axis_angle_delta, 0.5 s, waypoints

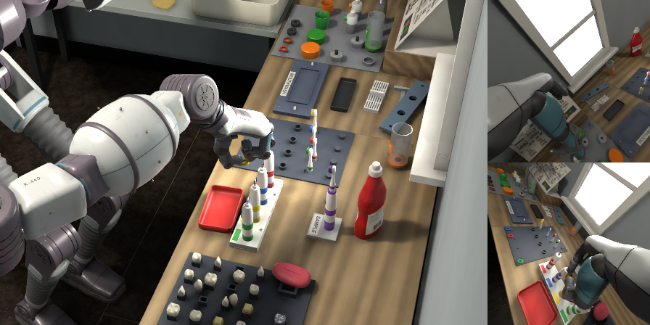R 601 64 138, 0 0 -100, 59 81 0, 2, tips 24 40 134, 27 71 136, 9 55 81. L 513 653 318, 0 0 -100, -100 0 0, 119, tips 21 13 152, 30 -130 154, 6 -130 154. Camera 1278 -934 1269, -41 60 -68, 83 55 -2

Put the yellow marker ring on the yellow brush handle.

right position: 3.8 -2.3 -0.6; rotation: -0.17 -0.16 -0.97 2.3; gripper: 0.0; thumb: 0.1 0.4 -0.1; index: 0.1 -0.4 -0.1; middle: 0.0 0.0 0.0
left position: 0.0 0.0 0.0
